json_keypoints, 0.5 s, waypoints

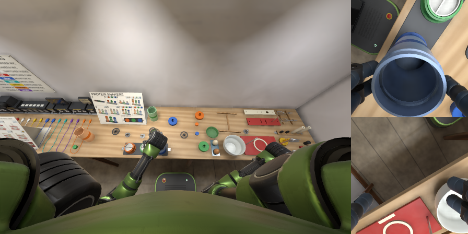R 190 -520 213, 0 0 -100, 48 88 0, 88, tips 0 -53 145, 12 52 147, -12 52 147. L 355 117 181, -1 0 -100, 91 42 -1, 70, tips 0 44 145, 12 -43 147, -12 -43 147. Base. Camera 98 -1 968, 51 0 -86, 0 -100 0
{"right": {"points": [190.0, -520.3, 333.0, 164.0, -567.2, 212.9, 216.2, -472.9, 213.1], "thumb": [0.0, -52.8, 145.3], "index": [11.5, 52.2, 146.8], "middle": [-11.5, 51.7, 146.7]}, "left": {"points": [356.3, 116.7, 301.0, 395.4, 135.6, 180.5, 314.0, 97.9, 181.6], "thumb": [0.0, 43.9, 145.4], "index": [11.5, -43.1, 146.8], "middle": [-11.5, -42.8, 146.7]}, "base": [0.0, 0.0, 0.000]}

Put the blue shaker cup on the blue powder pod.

{"right": {"points": [190.0, -520.2, 333.2, 163.8, -567.5, 213.1, 216.3, -472.5, 213.3], "thumb": [0.0, -52.8, 145.2], "index": [11.5, 53.0, 146.7], "middle": [-11.5, 52.1, 146.7]}, "left": {"points": [355.2, 117.9, 299.6, 391.5, 109.7, 179.6, 318.4, 125.4, 179.7], "thumb": [0.0, 26.1, 143.5], "index": [11.5, -27.8, 145.6], "middle": [-11.5, -28.5, 145.6]}, "base": [-0.1, 0.0, 0.000]}
